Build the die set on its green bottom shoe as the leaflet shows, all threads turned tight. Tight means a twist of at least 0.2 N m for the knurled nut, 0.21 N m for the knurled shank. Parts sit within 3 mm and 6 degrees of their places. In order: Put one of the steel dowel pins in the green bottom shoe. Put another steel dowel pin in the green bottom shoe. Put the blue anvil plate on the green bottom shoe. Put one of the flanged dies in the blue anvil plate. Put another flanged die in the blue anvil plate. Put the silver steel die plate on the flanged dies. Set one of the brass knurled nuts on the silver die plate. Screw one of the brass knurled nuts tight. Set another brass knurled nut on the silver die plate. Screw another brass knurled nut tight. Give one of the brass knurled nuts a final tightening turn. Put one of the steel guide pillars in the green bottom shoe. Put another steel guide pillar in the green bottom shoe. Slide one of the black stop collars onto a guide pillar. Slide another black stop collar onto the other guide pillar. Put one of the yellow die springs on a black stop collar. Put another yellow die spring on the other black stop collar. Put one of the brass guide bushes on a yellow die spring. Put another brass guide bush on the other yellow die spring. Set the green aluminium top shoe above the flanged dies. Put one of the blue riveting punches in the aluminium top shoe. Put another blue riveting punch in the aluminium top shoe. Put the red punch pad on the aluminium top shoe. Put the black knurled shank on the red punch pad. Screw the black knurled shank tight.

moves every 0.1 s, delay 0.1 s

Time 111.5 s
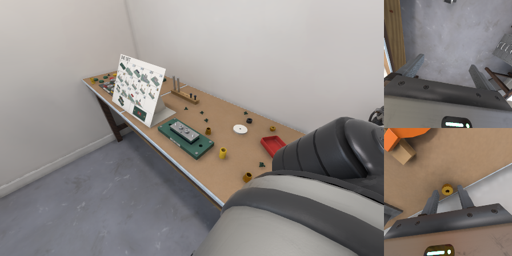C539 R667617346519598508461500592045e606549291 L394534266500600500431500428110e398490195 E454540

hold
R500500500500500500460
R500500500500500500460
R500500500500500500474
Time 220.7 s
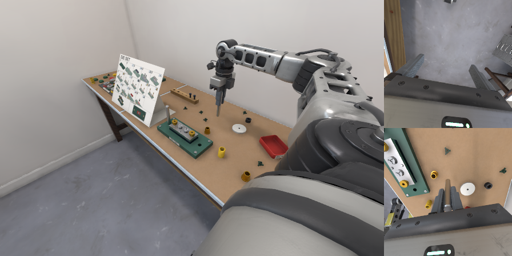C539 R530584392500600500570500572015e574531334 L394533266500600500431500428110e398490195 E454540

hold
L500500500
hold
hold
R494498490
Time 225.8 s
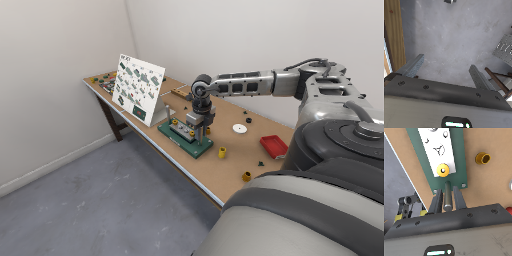C539 R508603358501600500570499571025e575535334 L394533266500600500431500428110e398490195 E454540

hold
R500493500
R499482501
R499469501500500501500
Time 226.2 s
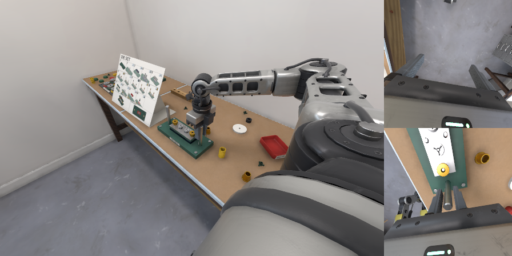C539 R508599358501600500570499571025e575534334 L394533266500600500431500428110e398490195 E454540

R500461500
R506463504501500501500
R514473510503501503500
R525483519505502505500
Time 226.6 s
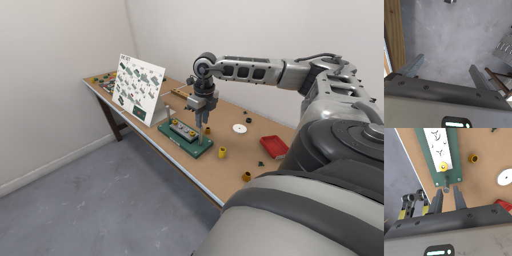C539 R510586359499600501570500571025e577533333 L394533266500600500431500428110e398490195 E454540

R535489527506502506521
R542495531507503506500
R544500532507503506500
R544505532507502506500
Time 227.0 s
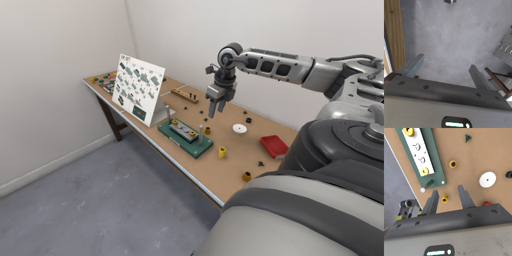C539 R527582372489599512573500568046e590532322 L394533266500600500431500428110e398490195 E454540

R544510531506502506500e519501480
R543514531506502505500e515502483
R542517530507502505500e511502487
R541521529507502505500e508501490
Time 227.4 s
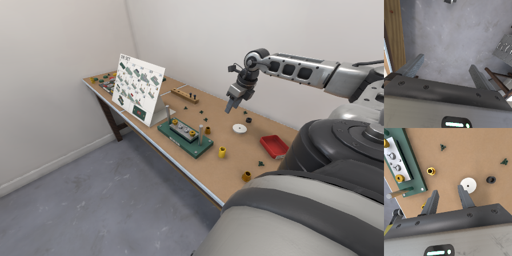C539 R544586384482596520575500566046e595532316 L393533266500600500431500428110e398490195 E454540

R540524529506502505500e505502495
R538526528506502505500e501502500
R537528527506502505500e498504503 Le499500500
R535530526506502505500
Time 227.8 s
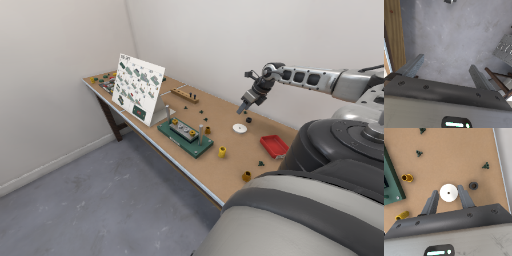C539 R563599398475592530577500564046e597533314 L394533266500600500431500428110e398490195 E454540

R533532525506502505500
R528529520506502504500
R520521515505501503500
R511512509504501502500
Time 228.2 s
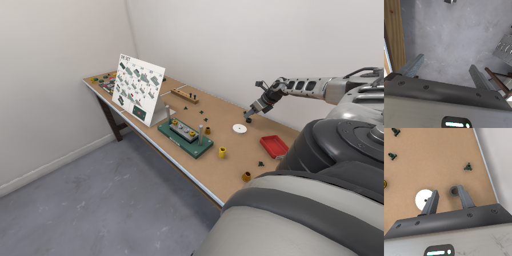C540 R574610406470588538579500562046e594535318 L394533266500600500431500428110e397490195 E454540

R504505504
hold
hold
hold
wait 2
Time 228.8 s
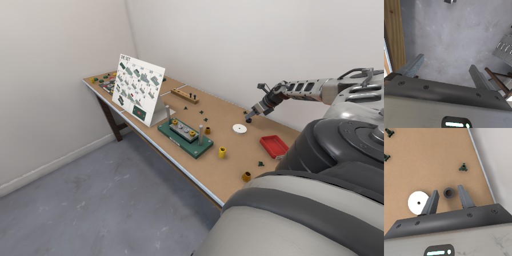C539 R576612408470586540579500561046e592535320 L394533266500600500431500428110e398490195 E454540

R500501499
hold
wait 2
R500504499
R501508499
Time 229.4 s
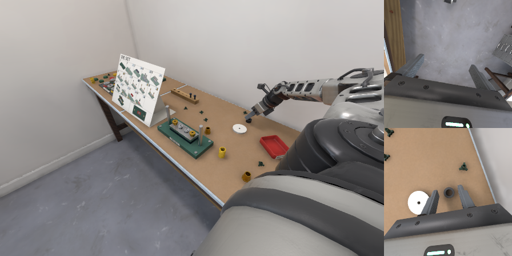C539 R576612408470586540579500561046e592535320 L394533266500600500431500428110e398490195 E454540

R500512500
R500514500
R500511500
R500506500499500500500
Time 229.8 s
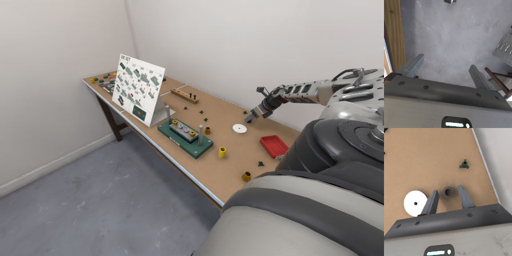C539 R576617407469586540579500561046e590535322 L394533266500600500431500428110e398490195 E454540

R499503500
hold
hold
R500500500500500500460
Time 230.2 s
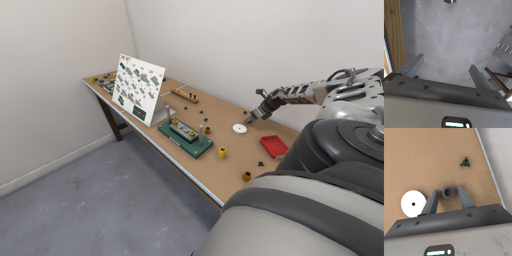C539 R576619407469587539579500561046e589536323 L394533266500600500431500428110e398490195 E454540

R500500500500500500460
R500500500500500500471
hold
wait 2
R499488499
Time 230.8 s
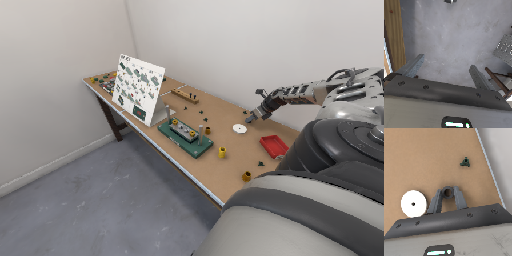C539 R576619407469587539579500561028e589536323 L394533266500600500431500428110e398490195 E454540

R496475497e514494486
R486465489500502500500e519490478 Le500500500
R475461482500504500500e522489473
R467461477501504500500e519488474 Le501499500
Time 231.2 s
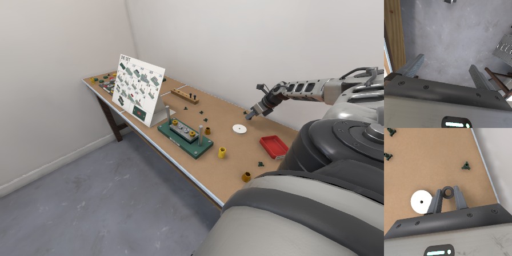C539 R573610405470587539580500560028e594534317 L393534266500600500431500428110e397491195 E454540

R462465475501504500500e514488478
R459473471500504500500
R457476471500504501500
R456480469499504501500
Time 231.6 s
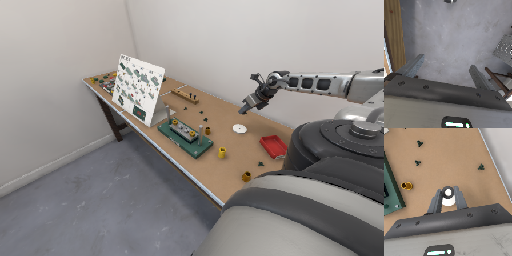C539 R556594393473586543584499554028e601527306 L393534266500600500431500428110e398490195 E454540

R455483469499505500500
R455486468499505500500e499500502
R454488468500504501500e496504507
R454489468500504501500
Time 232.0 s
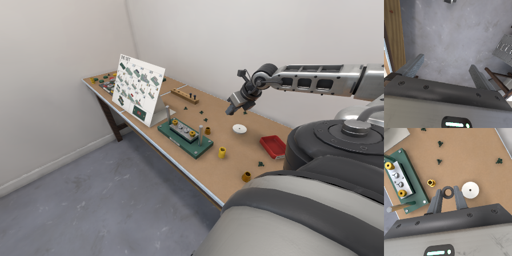C539 R537587379476587544587499549028e601526307 L393533266500600500431500428110e398490195 E454540

R454491468500505501500
R454495468499505500500
R456497469499505500500
R465499475500505500500
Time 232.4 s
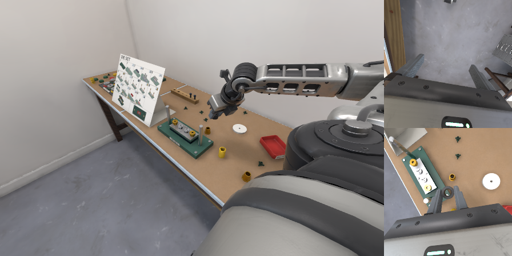C539 R519583367479587545590499544028e597528314 L394533266500600500431500428110e398490195 E454540

R476500483500504501500
R487500491
hold
hold
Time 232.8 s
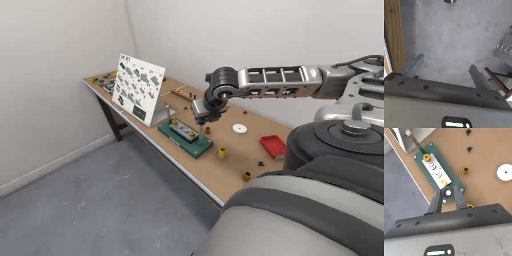C539 R508583359481586546592500539028e590531322 L394533266500600500431500428110e398490195 E454540

hold
hold
R500504499
R500508499
R500508499
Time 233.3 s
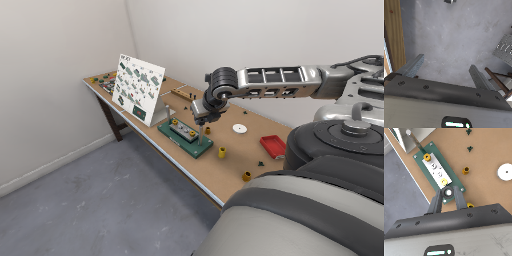C539 R508584359481587546592500539028e590531322 L394533266500600500431500428110e398490195 E454540

R500507500
R500507500
R500506500
R499504500
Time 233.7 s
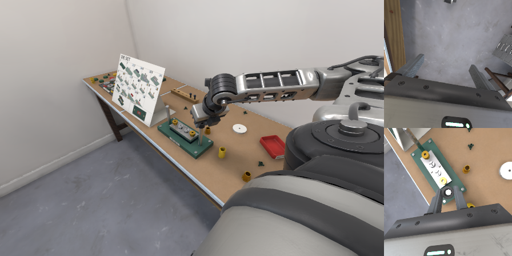C539 R508587359481587546592500539028e589531323 L394533266500600500431500428110e398490195 E454540

hold
R500500500
hold
R500501500
R500508500
